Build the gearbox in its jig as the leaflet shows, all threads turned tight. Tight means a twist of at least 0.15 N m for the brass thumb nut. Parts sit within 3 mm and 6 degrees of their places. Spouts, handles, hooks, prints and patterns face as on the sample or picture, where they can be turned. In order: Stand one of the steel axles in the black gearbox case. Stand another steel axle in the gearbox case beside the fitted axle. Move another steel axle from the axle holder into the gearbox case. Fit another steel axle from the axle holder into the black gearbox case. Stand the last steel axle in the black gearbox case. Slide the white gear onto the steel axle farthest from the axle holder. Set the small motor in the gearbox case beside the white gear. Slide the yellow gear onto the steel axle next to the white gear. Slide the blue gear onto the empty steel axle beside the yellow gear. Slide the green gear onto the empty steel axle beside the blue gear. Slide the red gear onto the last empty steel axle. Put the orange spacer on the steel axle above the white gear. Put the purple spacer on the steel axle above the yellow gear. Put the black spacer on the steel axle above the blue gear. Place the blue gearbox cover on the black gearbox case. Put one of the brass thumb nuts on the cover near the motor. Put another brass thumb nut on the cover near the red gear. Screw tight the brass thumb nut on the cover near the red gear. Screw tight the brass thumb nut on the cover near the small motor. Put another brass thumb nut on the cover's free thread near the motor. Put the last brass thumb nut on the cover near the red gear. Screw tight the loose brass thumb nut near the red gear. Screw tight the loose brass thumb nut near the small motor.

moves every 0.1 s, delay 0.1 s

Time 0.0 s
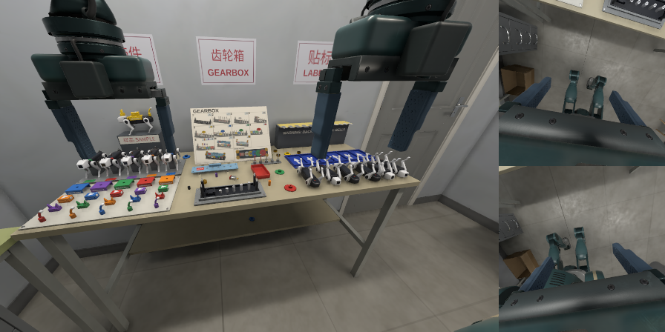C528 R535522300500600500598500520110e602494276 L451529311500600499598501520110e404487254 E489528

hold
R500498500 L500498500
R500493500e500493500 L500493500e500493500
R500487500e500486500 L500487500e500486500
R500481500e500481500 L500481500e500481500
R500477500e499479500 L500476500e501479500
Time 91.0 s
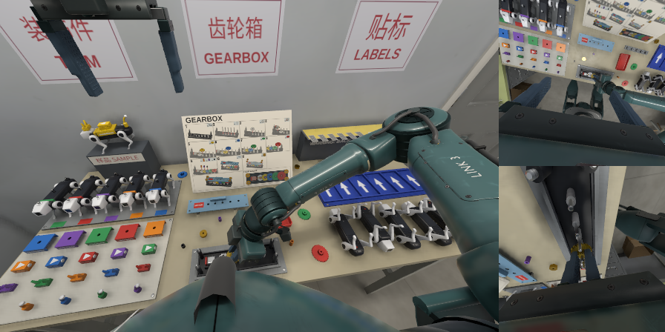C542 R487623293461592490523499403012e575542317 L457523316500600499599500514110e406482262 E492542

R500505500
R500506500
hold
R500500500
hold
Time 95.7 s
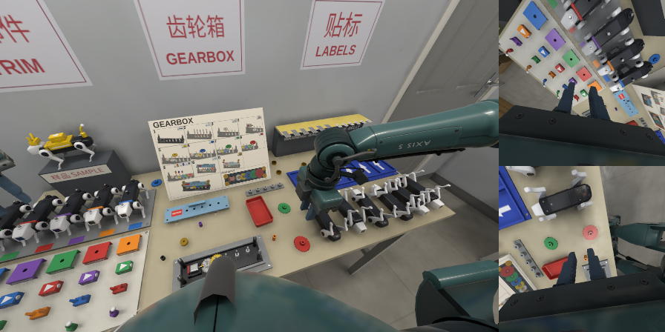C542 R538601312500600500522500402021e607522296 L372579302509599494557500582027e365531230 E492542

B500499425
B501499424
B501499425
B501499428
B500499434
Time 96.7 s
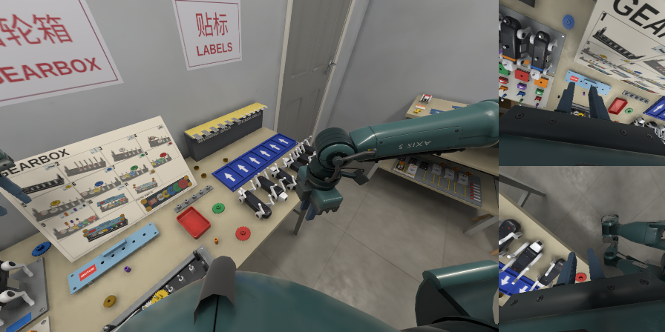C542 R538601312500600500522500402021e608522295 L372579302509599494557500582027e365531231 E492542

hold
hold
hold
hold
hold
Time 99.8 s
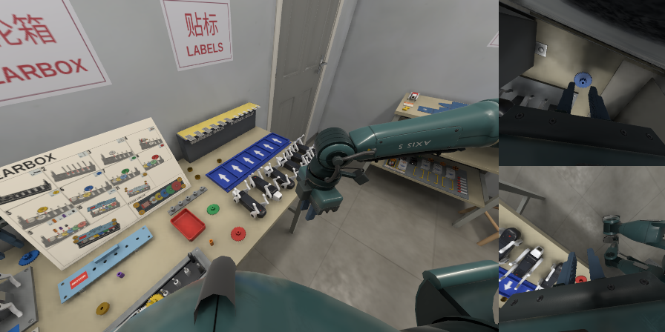C542 R538601313500600500522500402021e607522296 L335622295509599494556499583027e365540238 E492542

L506521499
L505524499
L503520500
L501512500
hold
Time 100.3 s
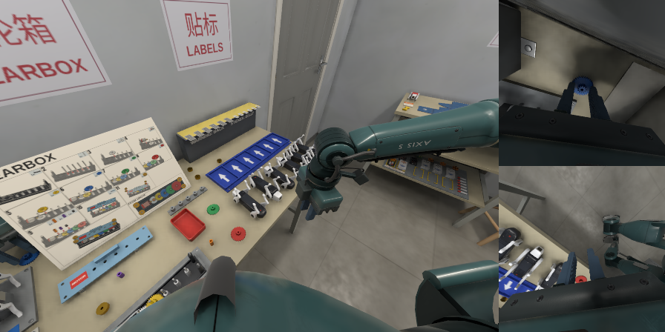C542 R538601312500600500522500402021e607522296 L337632295509599493556500583027e366543241 E492542

hold
L500499500500500501473
L500500500
hold
hold
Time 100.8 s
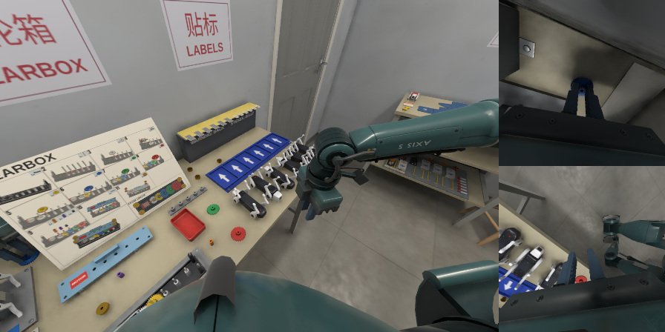C542 R538601313500600500522500402021e607522296 L337633295508599494556501583013e366543241 E492542

hold
hold
R500490500 L498489499500501500500
R500480500 L496478498501501501500
R500473500 L494472498502501502500
R500470500 L493471496502501503500
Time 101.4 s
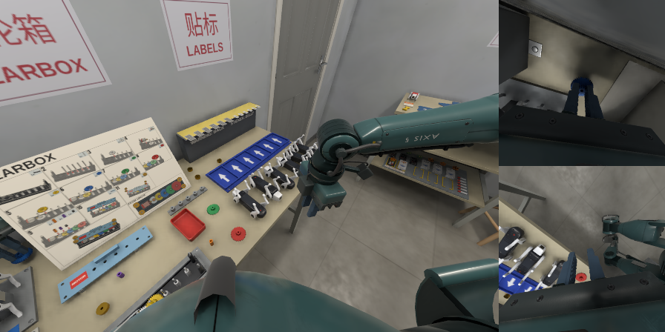C542 R538595312500600500522500402021e608520295 L336626294507600495557500582013e365542238 E492542

R500476500 L494470496502502503500
R500484500 L494470495502502503500
R501492500 L495469495502502503500
L497467494502502503500
L500464492502503503500
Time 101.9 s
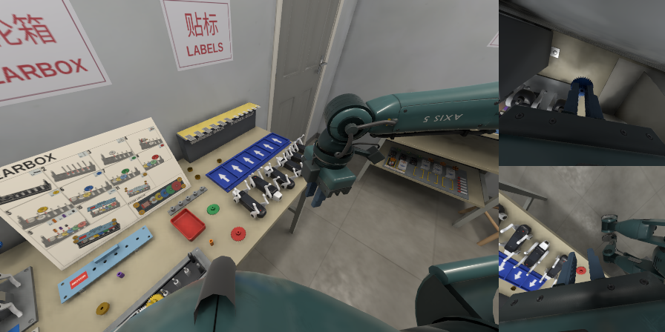C542 R538585312500600500522500402021e609517292 L332609292501600499560500580013e364540227 E492542

L504461490503503504500
L512463488504503504500
L522468486503503504500
L536480485502502503500
L549492487502501502500
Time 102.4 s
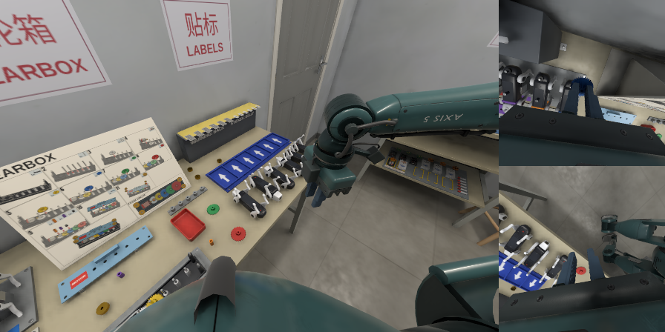C542 R538586312500600500522500402021e609517292 L339590286493600505564501577013e365542213 E492542

L558504492500499500500
L564512497499498498500
L566516506498497497500
L566516514497497496500
L564514523496498495500
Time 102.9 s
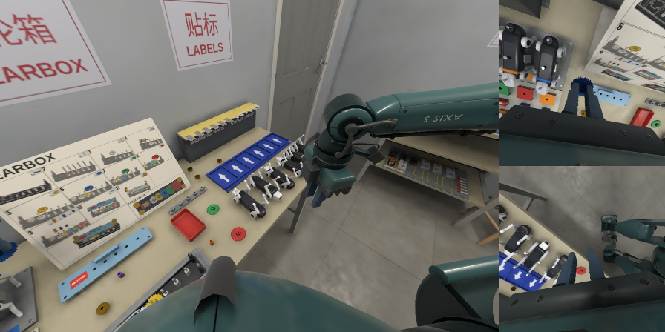C542 R538586312500600500522500402021e609517292 L375594285494600504562501579013e366543209 E492542

L562512527496498495500
L558512525497497496500
L552513520498497496500e501488544
L538511512499497497500e503488533
L524507507500497499500e502492520
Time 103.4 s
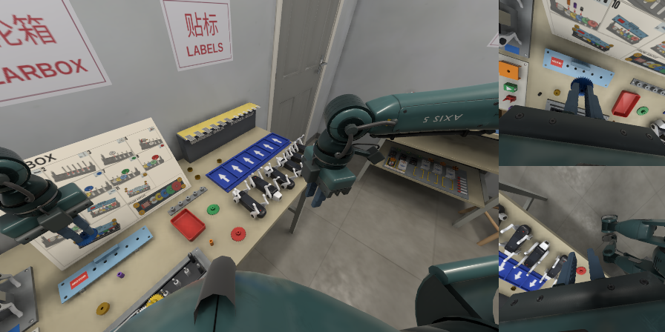C542 R538586312500600500522500402021e609517292 L402601296499600499558501581013e364538230 E492542

L512504503e501500510
Le500501502
hold
L500500500
B500500501
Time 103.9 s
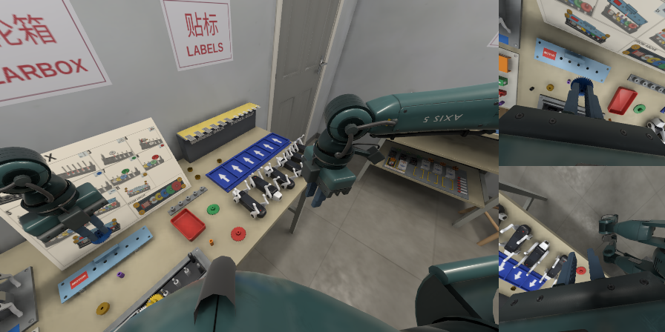C542 R538586312500600500522500402021e609517292 L406602297500600499556501583013e365536236 E492542

B500497505
B501492514
B502487525
B503482535
B503477544
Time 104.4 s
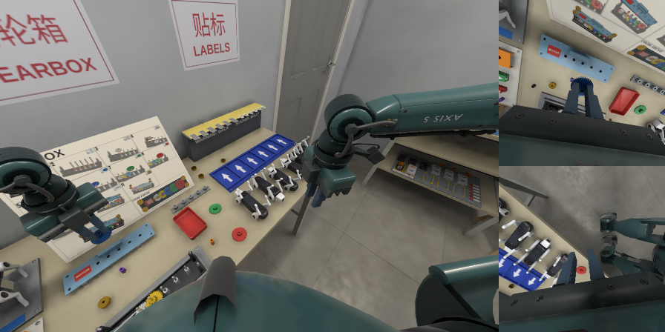C542 R538586312500600500522500402021e609517290 L407602297500600499556501583013e364536238 E492542

B504473552
B505470558
B505468563
B506466567
B506464569
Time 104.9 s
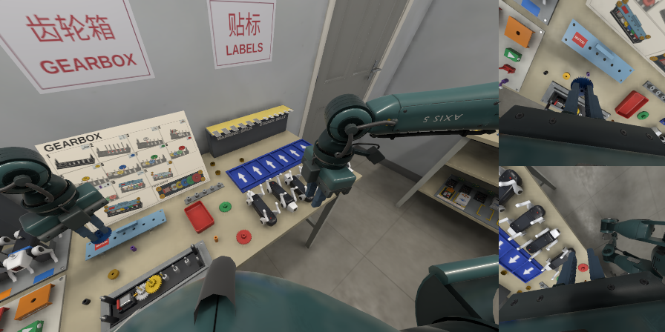C542 R538586312500600500522500402021e609517289 L407602297500600499556501583013e363536239 E492542

B506464569
B506465569
B506466566
B506468561
B505471556
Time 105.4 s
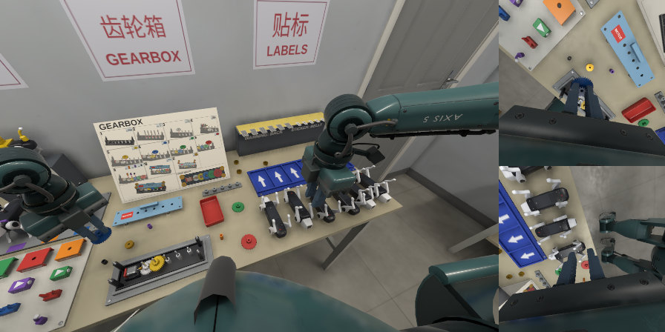C542 R538586312500600500522500402021e609517292 L406602297500600499556501583013e365536236 E492542

B504475549
R499500500 B503480541
B502484532
B501489522
B501494511
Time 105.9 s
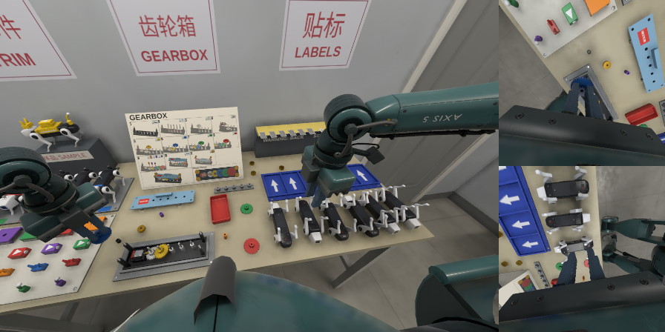C542 R538586312500600500522500402021e609517291 L406602297500600499556501583013e364536237 E492542

hold
hold
hold
hold
hold
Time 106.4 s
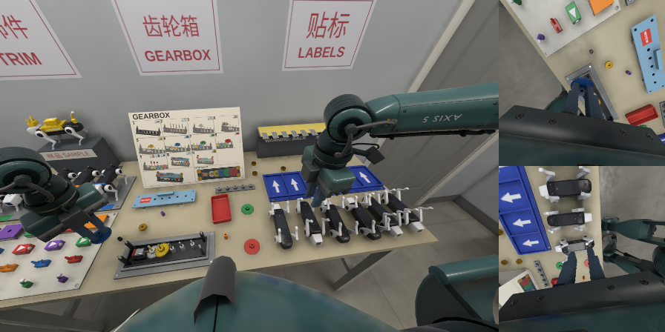C542 R538586312500600500522500402021e609517292 L406602297500600499556501583013e365536236 E492542

L515501500499494499500
L531503500499486498500
L547506501499477497500
L556511501499470496500
L553518500499469495500e513498539
